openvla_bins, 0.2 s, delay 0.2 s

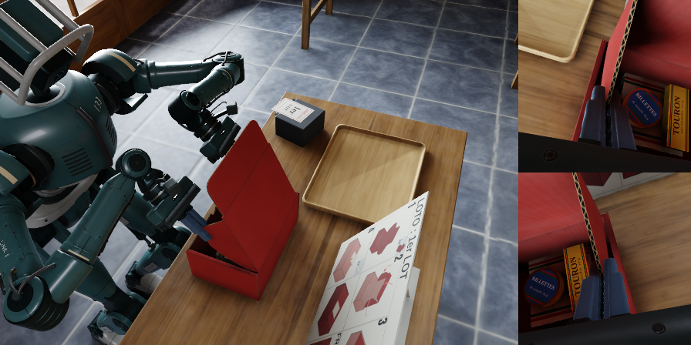R -111 130 927, 68 69 25, -46 66 -59, 2. L -23 -17 1068, 71 64 28, -34 66 -67, 2. Base. Camera 925, -4 -70 -71

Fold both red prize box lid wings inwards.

124 134 135 120 135 116 1 125 133 136 123 142 120 1 128 128 128
